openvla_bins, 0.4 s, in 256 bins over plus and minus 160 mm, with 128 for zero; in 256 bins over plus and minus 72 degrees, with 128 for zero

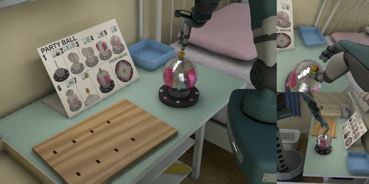R 177 -191 1345, -22 83 51, 6 -50 86, 42, tips 15 18 124, 23 75 125, 7 76 125. Base. Camera 833, -1 -84 -55

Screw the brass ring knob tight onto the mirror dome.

128 125 127 128 128 128 111 128 128 128 128 128 128 128 128 128 128 128 128
